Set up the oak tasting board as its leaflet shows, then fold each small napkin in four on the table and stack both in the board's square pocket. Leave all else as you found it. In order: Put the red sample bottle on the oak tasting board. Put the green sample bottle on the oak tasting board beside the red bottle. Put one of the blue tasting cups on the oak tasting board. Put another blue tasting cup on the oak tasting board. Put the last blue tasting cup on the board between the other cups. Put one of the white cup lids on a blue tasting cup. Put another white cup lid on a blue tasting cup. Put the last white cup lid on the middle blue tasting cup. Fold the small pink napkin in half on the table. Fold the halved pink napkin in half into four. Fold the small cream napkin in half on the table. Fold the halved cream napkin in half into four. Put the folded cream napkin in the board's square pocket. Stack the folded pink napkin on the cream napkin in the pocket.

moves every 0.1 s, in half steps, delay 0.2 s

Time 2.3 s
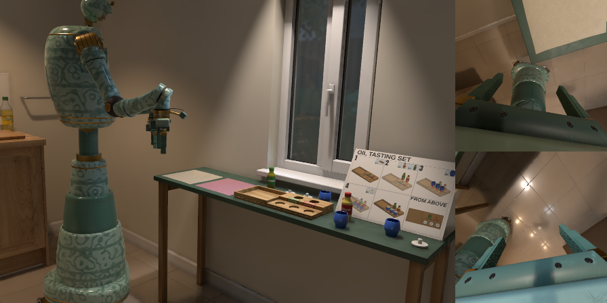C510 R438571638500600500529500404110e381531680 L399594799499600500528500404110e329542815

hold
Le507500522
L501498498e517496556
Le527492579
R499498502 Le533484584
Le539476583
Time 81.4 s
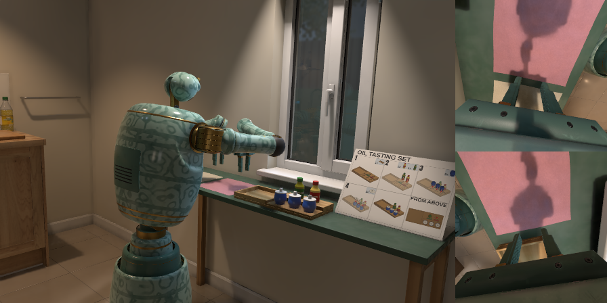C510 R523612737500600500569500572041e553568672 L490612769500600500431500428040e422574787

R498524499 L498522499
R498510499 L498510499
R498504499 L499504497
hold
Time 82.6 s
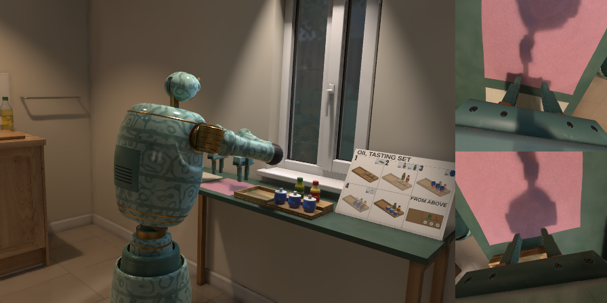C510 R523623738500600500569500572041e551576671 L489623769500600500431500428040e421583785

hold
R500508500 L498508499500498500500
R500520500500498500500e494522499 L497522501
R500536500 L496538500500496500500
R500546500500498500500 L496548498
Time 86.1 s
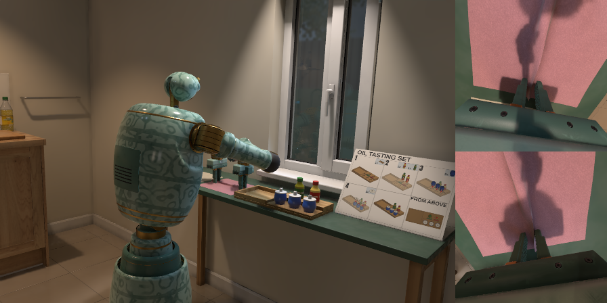C510 R523634739500600501567500574014e549584670 L489635769500600500433500426013e419591782

R500506500
R501506498500500500497 L500504500500500500497
R499506497500500500500 L500506500
R499506497500500500497 L500506500500500500497
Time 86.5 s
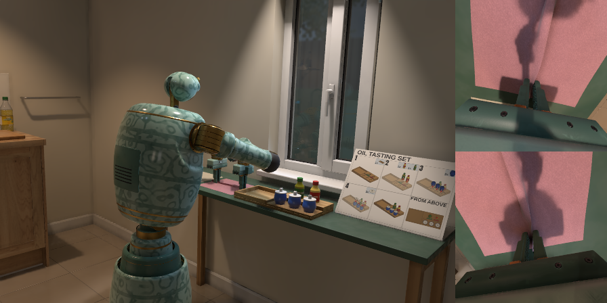C510 R523634739500600500567500574010e549584671 L489635769500600500433500426009e419591782

hold
hold
L500506500500500500505
hold
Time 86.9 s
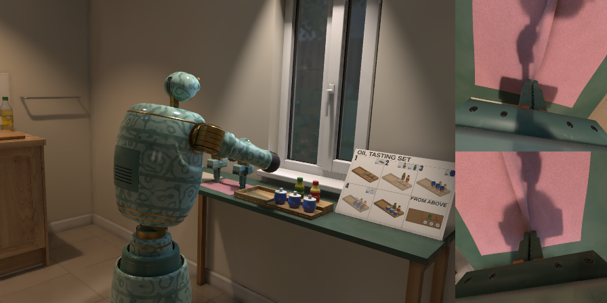C510 R523634739500600501567499574002e549584670 L489635769500600500433500426002e419591782

R500506500497500501505
hold
hold
hold
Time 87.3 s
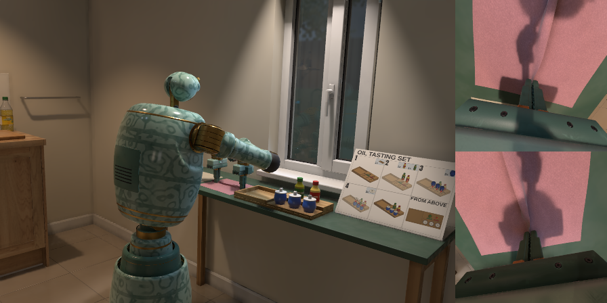C510 R523634739500600500567500574002e549584671 L489635769500600500433500426002e419591782

hold
R501496498 L499494502
R500484500 L499482502
R502466501 L501464503
R501448503 L502448501
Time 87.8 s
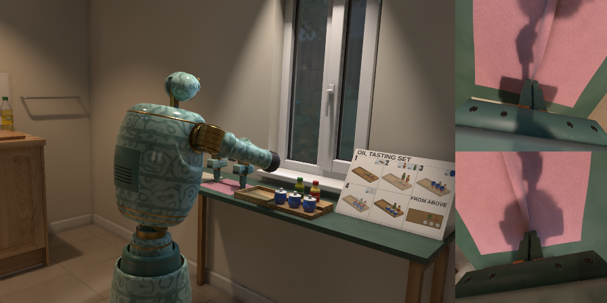C510 R523633739500600500567500574002e549583671 L489634770500600500433500426002e419590782

R504432504502500501500 L504434504
R507422508 L507422508
R516418517 L514418516
R525420526 L523420525e526444506
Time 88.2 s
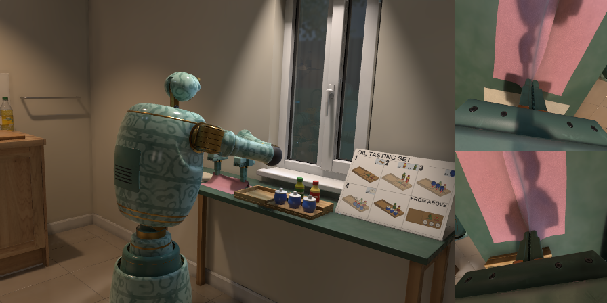C510 R524620740500600501567500574002e551574672 L490620771500600500433500426002e421580786

R534426535 L534428535e532452498
R535440538502500496500 L537442537504500497500e531462496
R510488512509500491500 L510488512511500492500e500502500
R480536478516500486500 L480534478516500486500
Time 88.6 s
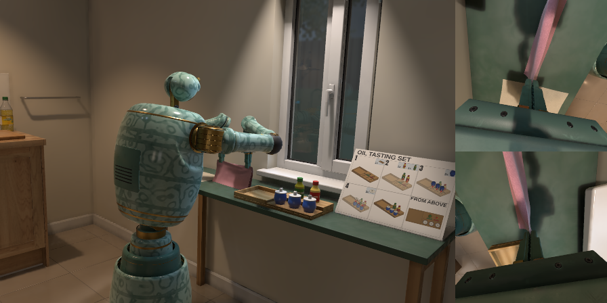C510 R530606746500600500567500574002e551565676 L495606777500600500433500426002e426571786

R461562458518500482500 L460560460518500482500
R456562453517500484500e512556459 L456560453518500482500
R455558452517500484500e507554463 L456558453517500484500
R456554453517500484500e503546468 L456556453517500484500
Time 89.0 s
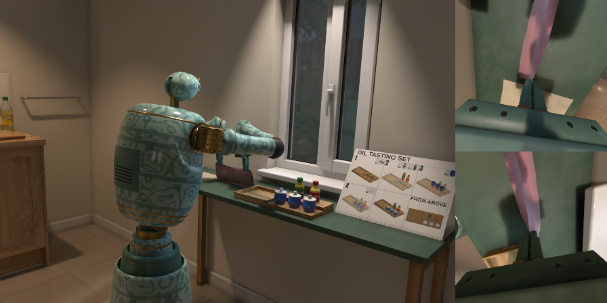C510 R524614740511599513566483573002e553572670 L490615771512598513434518427002e418580787

R456554453515500483500e500542473 L456554453517500484500
R458554454515500483500 L457552456515500483500
R464546460514500485500 L464546461513500487500
R470538467513500488500 L470538467513500488500
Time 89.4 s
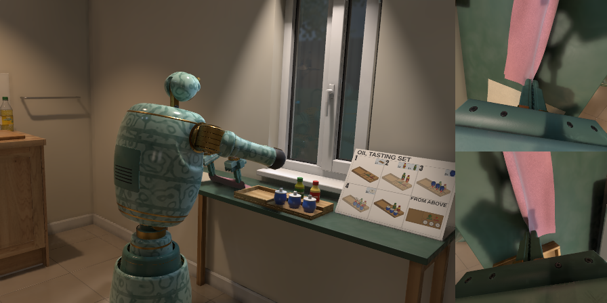C510 R516626731523594525563466569002e553582664 L481626761523594526437535430002e409591784

R478526478508500493500 L478524478508500493500
R487516487504500496516 L487514487505500494516
R494506495 L495506493
R497502496
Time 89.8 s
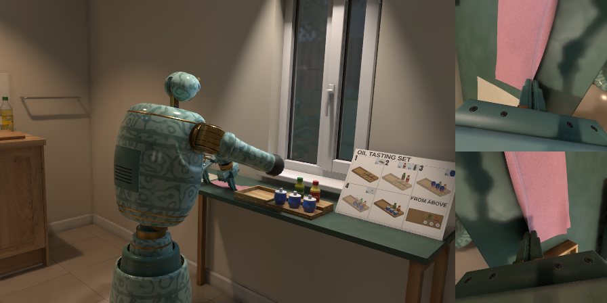C510 R511632726529590532561457567016e552587662 L477632756529590532440543433013e405596782

hold
hold
R497492496 L496494498
R495482493501500498506 L494484495500500500506
R490468488 L488468489
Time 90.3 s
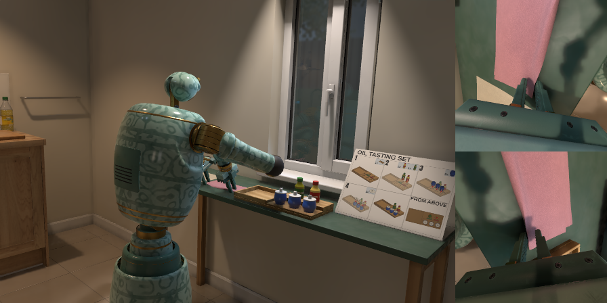C510 R511632725529590532561457567018e552587662 L476633756530590532440544433018e405597782

R488456489500496500505 L484456483499498502507
R495456506496480504500 L485456477494482504500
R505466530491464509504e507500486 L489466472490464506504
R516484548490452511500 L495482475487452507500
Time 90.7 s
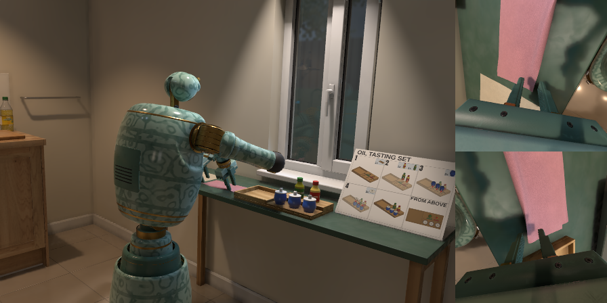C510 R509625723528590533559457568029e553581664 L474626753529590532441543432029e409590785

R518496556488446510504 L501496476486446506504
R517500560488442510500 L507500477482442504500e553460498
R512502560487442509504 L514500478483442503504e546470494
R509502558486442506500 L520500479482444500500e538478492
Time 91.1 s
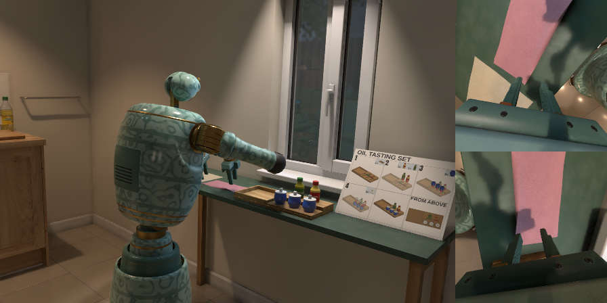C510 R512622733510594531534467588037e553584663 L473623748514594531468534412037e422578786

R506500555486442506504 L523500480483444498504e531482491
R503500551485444503500 L527500482481446497500e525488490
R500500549486444502504 L532500485482446495504e521494490
R497502546487442500500 L538500488484446492500e518500491
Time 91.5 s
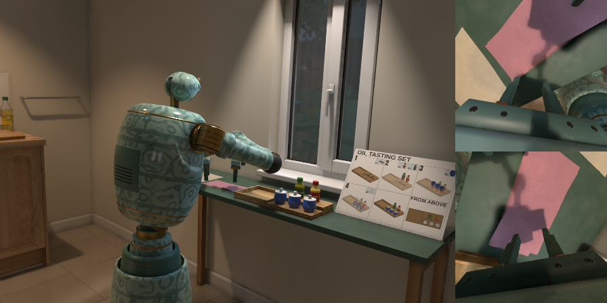C510 R513622746494598521495479598045e548584672 L478623744503597523508522403045e429574784

R497502541486442497504 L540500491487446491504e516502490
R495500536487444495500 L541498494487446491500e513504491
R494500533488446494500 L539498498488448489500
R495500527490454493500 L536500500490458488500
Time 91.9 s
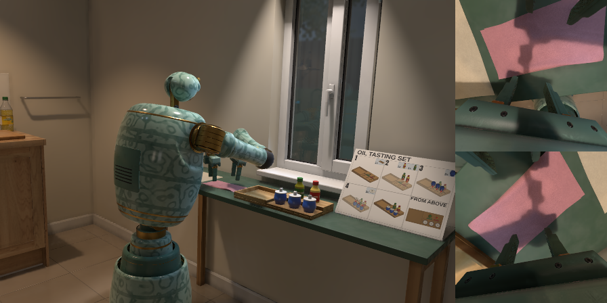C510 R513623754489599507459489591053e541582682 L485623742500599514542512410053e432574783

R496500521492464494503 L530498502492466489503
R497500510496476496500 L520498501495476493500
R497498505497486496500 L511498501497486496500
R499498502499492497500 L506500501
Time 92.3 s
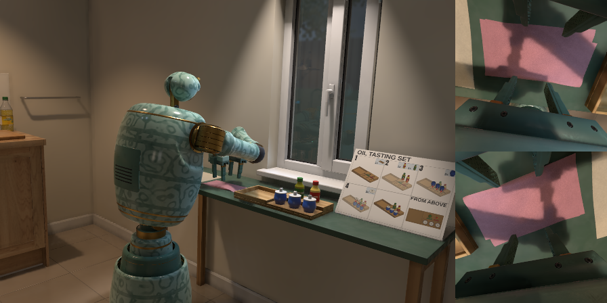C510 R512623760493600495429498571056e532578693 L494623742504600506571501430056e434574782

R499500502 L503500499501498498500
hold
R500498500 L498498499500500500500
hold
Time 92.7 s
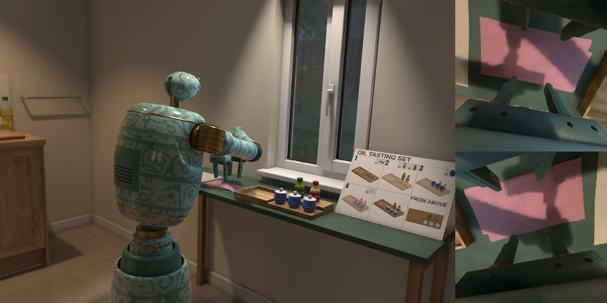C510 R512623761494600494426500567056e531578693 L495623742505600506574500433056e434574781

L500498500
R498500499 L501500498
R498508499500498500500 L501508498500498500500
R497518501500496500500 L501520498
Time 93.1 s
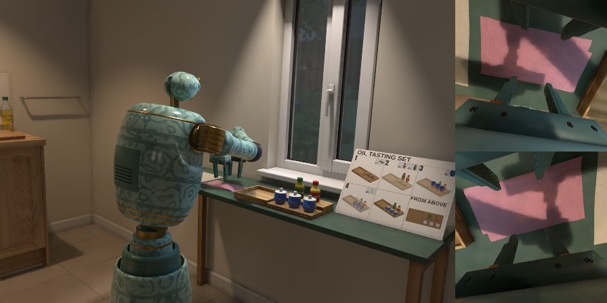C510 R512623761494600494426500567056e531578693 L495623742505600506574500433056e435574781

R497532501500496500500 L501536498500496500500
R496542503500494500500 L502548496500494500500e494542490
R497538501 L503542499
R500528500 L501528498
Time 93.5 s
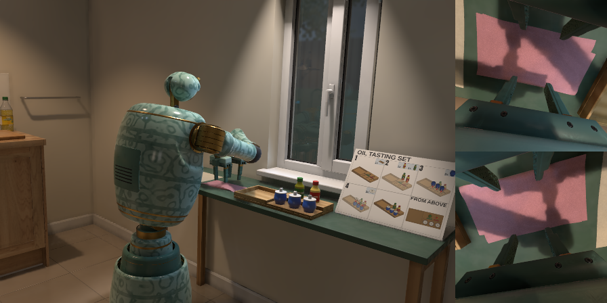C510 R512628761495600494424500565056e529581693 L495628742505600506576500435056e434580780

R500516500 L500516500
R498512499 L498514499
hold
R501504498 L498504499
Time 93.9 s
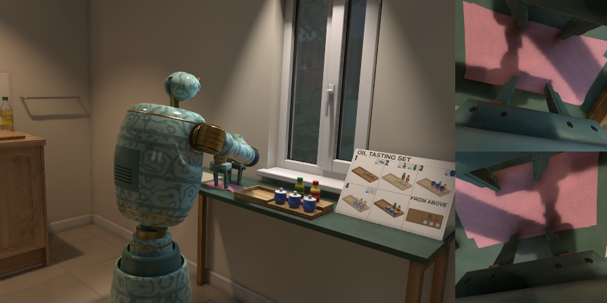C510 R511634761495600494423500564056e527584693 L495634742505600506576501435056e434583779

L500504500500500500500
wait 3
R501506498
L498506499
hold
hold
R501506498500500500496 L500506500500500500496
hold
